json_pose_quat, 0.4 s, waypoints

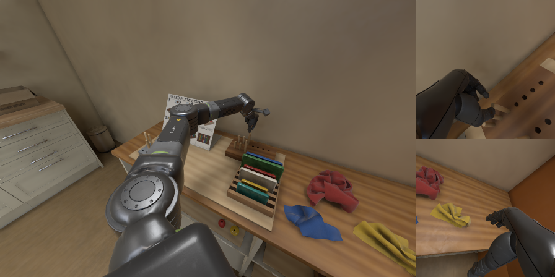R 502 -189 313, 0 0 -100, 100 0 0, 96, tips 15 -12 123, 21 106 124, 4 106 125, -13 107 122, -28 104 102. L 602 544 170, 3 1 -100, -94 -34 -3, 10, tips 15 -29 125, 16 -64 125, 7 -43 74, -10 -40 65, -22 -39 60. Base. Head 60 36. Camera 46 77 612, 40 70 -59, 86 -51 -2
{"right": {"position": [0.502, -0.189, 0.313], "rotation": [0.001, -0.707, -0.707, 0.001], "gripper": 0.096, "thumb": [0.015, -0.012, 0.123], "index": [0.021, 0.106, 0.124], "middle": [0.004, 0.106, 0.125], "ring": [-0.013, 0.107, 0.122], "little": [-0.028, 0.104, 0.102]}, "left": {"position": [0.602, 0.544, 0.170], "rotation": [0.010, -0.819, 0.573, -0.009], "gripper": 0.010, "thumb": [0.015, -0.029, 0.125], "index": [0.016, -0.064, 0.125], "middle": [0.007, -0.043, 0.074], "ring": [-0.010, -0.040, 0.065], "little": [-0.022, -0.039, 0.060]}, "base": [0.000, 0.000, 0.000], "head": [1.041, 0.625]}

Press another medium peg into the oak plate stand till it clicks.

{"right": {"position": [0.503, -0.189, 0.312]}, "left": {"position": [0.616, 0.548, 0.161], "rotation": [0.001, -0.818, 0.575, 0.002], "thumb": [0.015, -0.028, 0.125], "index": [0.015, -0.064, 0.125], "ring": [-0.010, -0.040, 0.066], "little": [-0.021, -0.039, 0.059]}}
